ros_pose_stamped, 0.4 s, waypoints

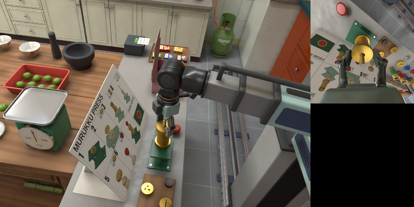R -48 -580 181, 0 0 -100, 81 58 0, 57. Base. Camera 506 -571 826, -71 -6 -70, -14 99 5
pose: {position: {x: -0.0480, y: -0.5802, z: 0.1814}, orientation: {x: 0.456, y: 0.890, z: 0.000, w: 0.000}}
gripper: {position: 0.0572}
base: {forward: 0.0000, left: 0.0000, turn_left: 0.000}

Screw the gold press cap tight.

pose: {position: {x: -0.0480, y: -0.5802, z: 0.1812}, orientation: {x: 0.877, y: 0.481, z: 0.000, w: 0.000}}
gripper: {position: 0.0474}
base: {forward: -0.0001, left: 0.0000, turn_left: 0.000}
